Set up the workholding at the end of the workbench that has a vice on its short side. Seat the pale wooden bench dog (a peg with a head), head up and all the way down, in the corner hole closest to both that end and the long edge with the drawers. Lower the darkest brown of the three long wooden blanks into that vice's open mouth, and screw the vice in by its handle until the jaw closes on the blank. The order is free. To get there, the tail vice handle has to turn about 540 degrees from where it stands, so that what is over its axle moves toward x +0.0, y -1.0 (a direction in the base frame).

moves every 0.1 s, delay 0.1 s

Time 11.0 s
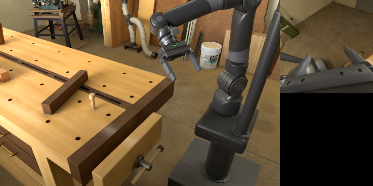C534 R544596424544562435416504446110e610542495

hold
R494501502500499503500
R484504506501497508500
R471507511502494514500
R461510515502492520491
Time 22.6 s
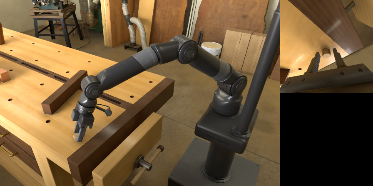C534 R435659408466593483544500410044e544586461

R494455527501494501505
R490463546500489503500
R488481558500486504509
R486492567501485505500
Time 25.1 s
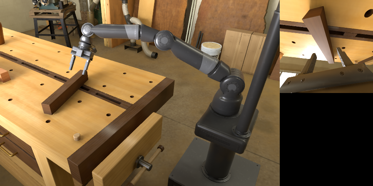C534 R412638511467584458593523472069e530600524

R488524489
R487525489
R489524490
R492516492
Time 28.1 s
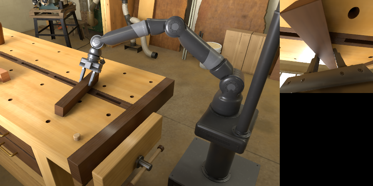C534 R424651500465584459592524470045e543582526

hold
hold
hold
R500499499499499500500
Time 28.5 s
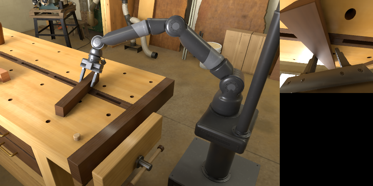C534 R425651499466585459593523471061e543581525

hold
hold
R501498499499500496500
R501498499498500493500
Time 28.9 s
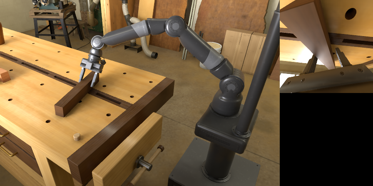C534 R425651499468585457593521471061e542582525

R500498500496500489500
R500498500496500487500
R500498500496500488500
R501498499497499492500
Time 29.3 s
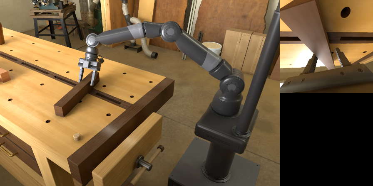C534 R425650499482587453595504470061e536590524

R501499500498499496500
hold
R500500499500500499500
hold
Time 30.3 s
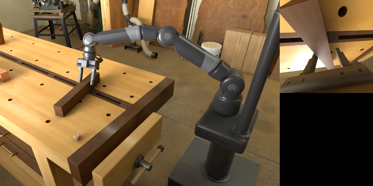C534 R425650500484586452595500469061e534593524

R497500502500502500500
hold
hold
hold
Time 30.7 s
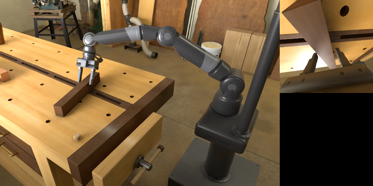C534 R424650500483586453594500467057e534593524

R500499500500500500460
R500499500500500500460
R500500500500500500460
R500500500500500500490
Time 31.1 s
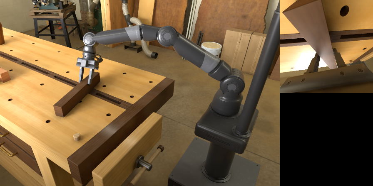C534 R424650500483586453594501467045e534593524

R500500500500500500490
R500500500500500500490
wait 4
R500491501503500499500
R500480501505500498500
R501466502508500497500
R501458501508500497500
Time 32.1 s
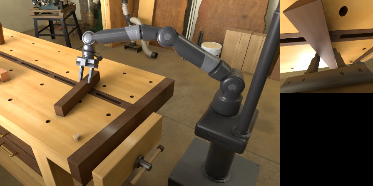C534 R424647501485589456594500467045e533593522

R504449498510501497500
R507447492510501497500
R515458480507502498500
R522476470504503498500
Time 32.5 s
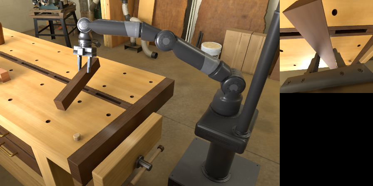C534 R426627499489595472594500466045e531594510

R529486462501503499500
R532492458499503500500
R534495455499504501500
R534496453499504500500
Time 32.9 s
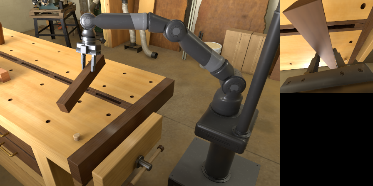C534 R438624484489596475592501461045e546573506

R534497453499504500500
R533498455498504500500
R534497454499504500500
R533497454499503500500
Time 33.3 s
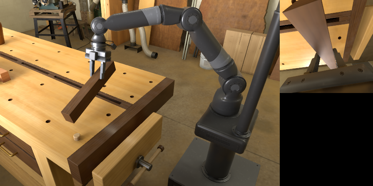C534 R452624465487596476589501455045e558562499

R533496453499503500500
R533497454499504500500
R533498454499504500500
R534497453499503501500
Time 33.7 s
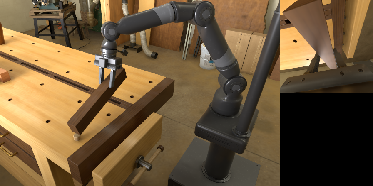C534 R465624446486597478587501450045e568556493

R533497454498503500500
R532497454498504500500
R528501461499503500500
R524505467499502501500
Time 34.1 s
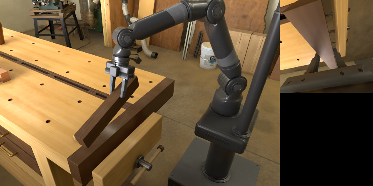C534 R477624430485596478584500446045e574553489

R515509479499501501500
R508511490
R502509499
R500505500499500500500
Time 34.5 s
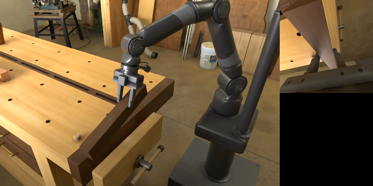C534 R484629421484596478583501444045e576552486

hold
R500499500
hold
R500498500498500501500
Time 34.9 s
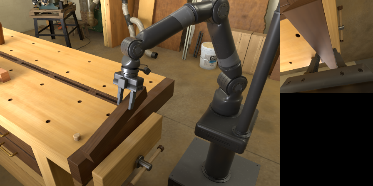C534 R484630421485596478583500444045e576552486

hold
hold
R500508502500500501500
R499520504501500501500
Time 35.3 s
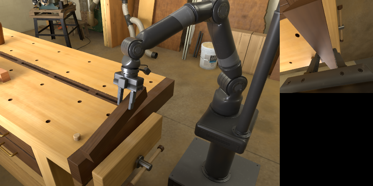C534 R484630421485596477583500444045e576552486

R499531503503500499500
R498535500505499497500e484510487
R499539498506499496500e480514484
R499538497506500496500
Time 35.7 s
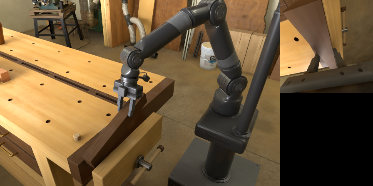C534 R483643421487598483583501444045e570556482

R499535499505500497500
R499530498504500497500
R500521499
R500513499
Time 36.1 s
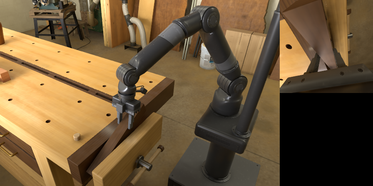C534 R483658421493599492583501444045e563561477

R501505501500500500500
hold
hold
hold
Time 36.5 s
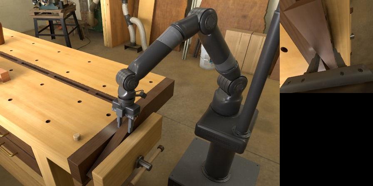C534 R483660420492599490583501444045e563561478

R500501501502500499512
hold
hold
R501499500
hold
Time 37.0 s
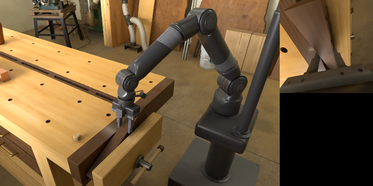C534 R483661421493599491583501444053e563561477

hold
hold
hold
hold
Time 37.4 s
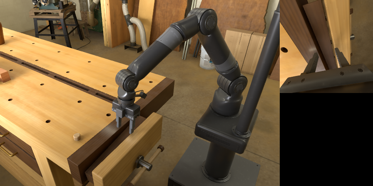C534 R483661420493599492583501444057e563562477

hold
hold
hold
hold
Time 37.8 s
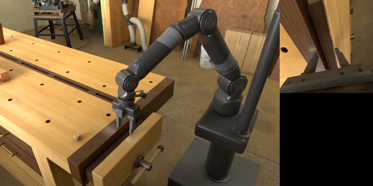C534 R483661420493599492583501444057e563562477

R501487499
R505475497502500502486
R520473490506500508500
R536481481511501514470
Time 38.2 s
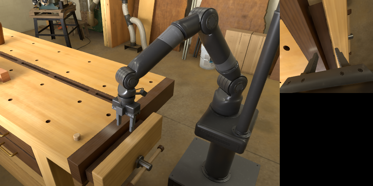C534 R484655420491599494583504444057e568558476

R547491474515501518500
R551499472517501520460
R551505473518501521460
R548506475518502521460
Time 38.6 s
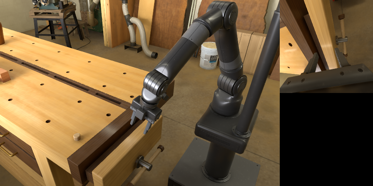C534 R503652410466593513577535447048e586552467

R538512480519502522464
R528518486519502522465
R517524492519502523500
R509526496518502523500
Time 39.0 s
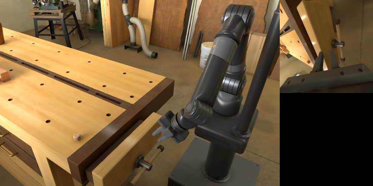C534 R518658403441573535560569458012e592557450

R503529499517501522500
R499528502516501520500
R498522503513501516500
R498514502509501511500
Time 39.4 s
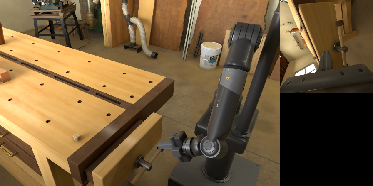C534 R519669402425543550535590475000e593571431

R498507502505501505500
R499505501
hold
hold
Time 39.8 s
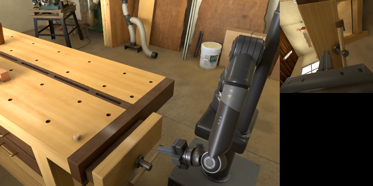C534 R519672403422534553528594481000e593574428

hold
R495508507
R490517515
R487523522
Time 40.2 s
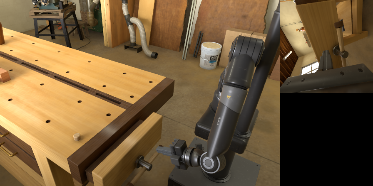C534 R516676405423534553528594481000e591576427

R490523523
R495523521
R500525517
R503531512
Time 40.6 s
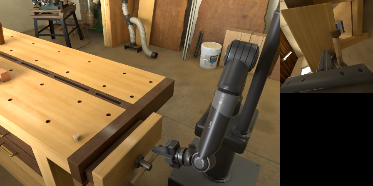C534 R514686414423534553528594481000e588579425

R502537507500500501500
R497545497
R490550487
R482546475
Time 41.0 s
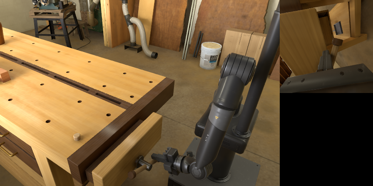C534 R513703413422533553527594481000e584593416

R475536465
R470519457
R467503455
R468484456
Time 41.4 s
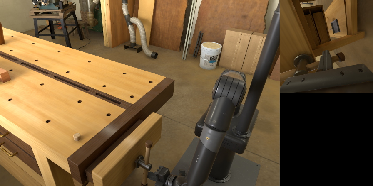C534 R502712397423534554527594481000e578608411

R471469462
R479455473
R487447485
R498444500
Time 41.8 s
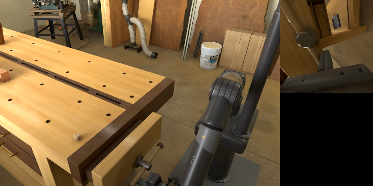C534 R494696385422534553528594481000e577605413

R507445513
R517452527
R524464537
R529481545500500499500
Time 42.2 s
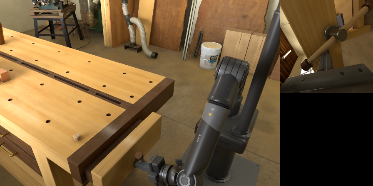C534 R498679392422534553527594481000e581591419

R532497547
R531515545
R527530539
R519544528
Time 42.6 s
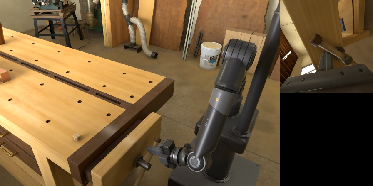C534 R510682412422534553528594481000e587578427

R511552517
R500556502
R491554488500500500500
R481545474
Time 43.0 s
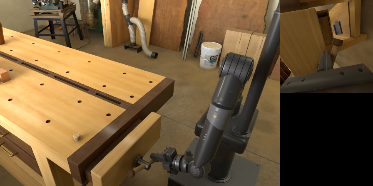C534 R511703414422534553528594481000e582593417

R474534464
R469517456
R467502454
R469483456
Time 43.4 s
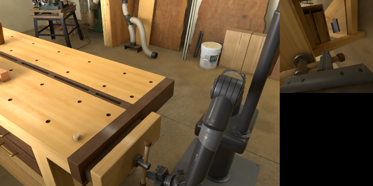C534 R500712398423534553528594481000e577608412

R472468463
R479454473
R487446485
R498443501
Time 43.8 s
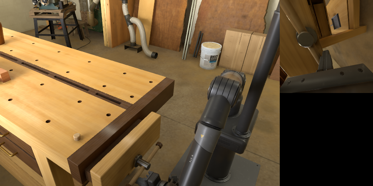C534 R492696386422534553528594481000e576604414

R507445515
R514454526
R519465532
R521478534
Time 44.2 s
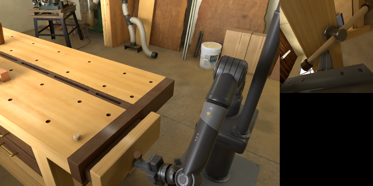C534 R497678394422534553528594481000e581586422

R521489531
R518497525
R514501519
R509502513
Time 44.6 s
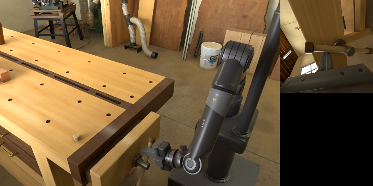C534 R504676405422534552528594481000e585578427

R506502509
R504501506
hold
hold
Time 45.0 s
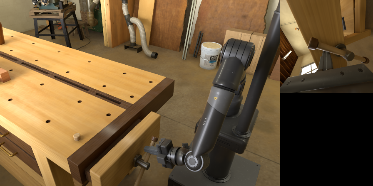C534 R505676407422534552528594481000e585577428

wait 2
R502501503
R504502505
R505503506
R505503507
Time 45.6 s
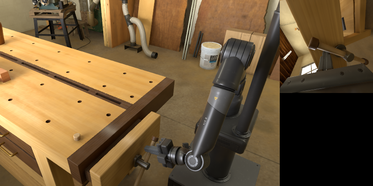C534 R506677408422534552528594480000e586577428

R505503507
R505504507
R505504507
R505504508
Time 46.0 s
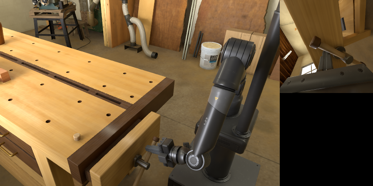C534 R507678409421534552528594480000e586577428

R500500500500500500500
R500498500501501500500
hold
hold
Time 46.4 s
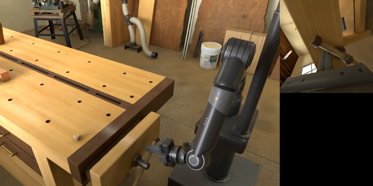C534 R507677409421533552527594481000e586577428

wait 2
R501499499500501499500
R504495492
R508490483500501499540
R519484476500500500540
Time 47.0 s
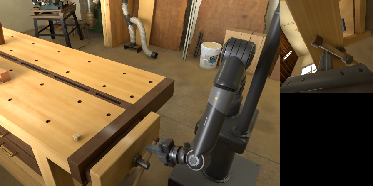C534 R508676407422534553528594481000e587577428

R529480475500500500540
R533474476500500500540
R529470479500500500540
R526468481500500500540
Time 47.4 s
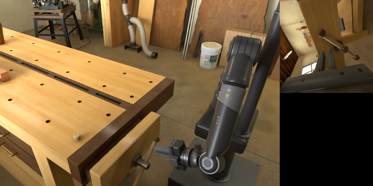C534 R519667398422534553528594480020e593573429

R524470483500500500540
R519475485500500500533
R514482489
R508490495
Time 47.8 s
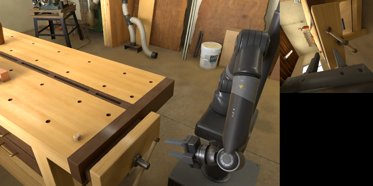C534 R528656392422534553528594480056e598569431

hold
hold
hold
hold
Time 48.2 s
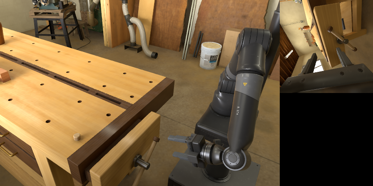C534 R530655391422534553528594480067e599568432

hold
hold
hold
hold
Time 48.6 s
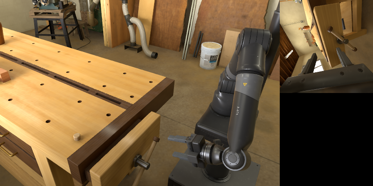C534 R529655391422534553528594481067e599568432

hold
